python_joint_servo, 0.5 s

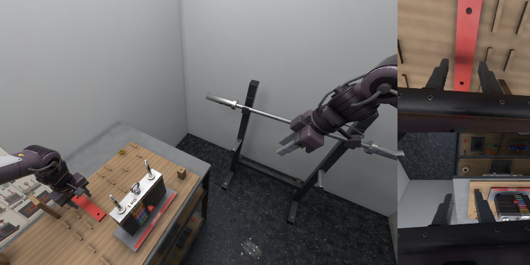R joints 87 78 -73 112 -82 13 66, 469 -293 356, 22 33 -92, -87 49 -3, 34. L joints 86 56 -125 71 -52 9 -15, 484 451 66, 0 0 -100, -83 56 0, 48. Torso joints 836. Base. Camera 138 -6 761, 71 -5 -70, -7 -100 0
right.servo_j([1.522, 1.356, -1.268, 1.953, -1.423, 0.233, 1.158])
right.gripper.move(0.034)
left.servo_j([1.496, 0.984, -2.190, 1.244, -0.902, 0.159, -0.269])
left.gripper.move(0.048)
torso.move(0.836)
base.move(0.000, 0.000, 0.000)

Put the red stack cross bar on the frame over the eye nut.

left.servo_j([1.408, 0.936, -2.185, 1.164, -0.835, 0.175, -0.271])
